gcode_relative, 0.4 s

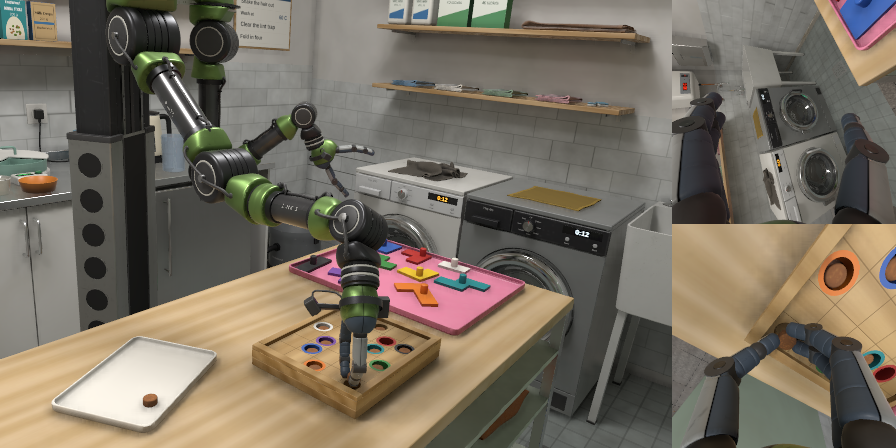R 627 -635 55, 0 0 -100, -24 97 0, 9, tips 0 -13 144, 12 11 145, -12 16 146. L 519 271 194, 88 16 -44, -44 -8 -90, 126, tips 0 75 145, 12 -74 147, -12 -74 147. Base. Camera 684 -1443 548, -12 95 -29, 99 15 7

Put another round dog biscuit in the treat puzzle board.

T1 G91 G1 X-1.2 Y-1.1 Z1.0 A0.1 B0.0 C0.5 S15.8
T1 M100 (thumb) 0.0 -12.3 3.4
T1 M100 (index) 0.0 9.4 2.2
T1 M100 (middle) 0.0 14.8 4.6
